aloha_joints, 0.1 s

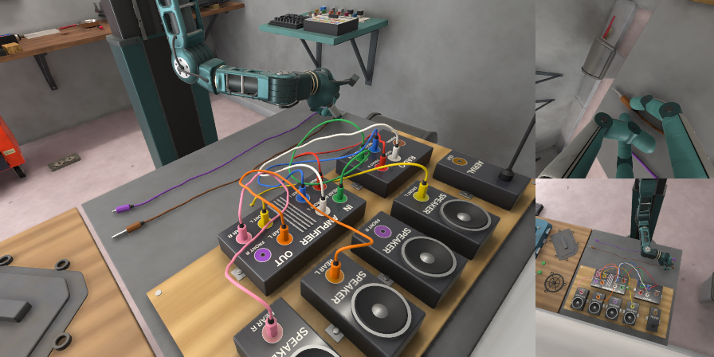R joints -18 -3 94 79 -73 94, 339 289 32, -2 64 -77, 2 -77 -64, 27, tips 0 29 106, 16 9 152, -16 9 152. Torso joints 706. Base. Camera 851 -366 436, -63 48 -61, 65 76 -8
[-0.318, -0.057, 1.635, 1.382, -1.282, 1.633, 0.18, 0.000, 0.029, 0.106, 0.016, 0.009, 0.152, -0.016, 0.009, 0.152, 0.706, 0.000, 0.000, 0.000]

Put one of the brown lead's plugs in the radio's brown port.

[-0.340, -0.046, 1.574, 1.398, -1.250, 1.584, 0.18, 0.000, 0.029, 0.106, 0.016, 0.009, 0.152, -0.015, 0.009, 0.152, 0.706, 0.000, 0.000, 0.000]
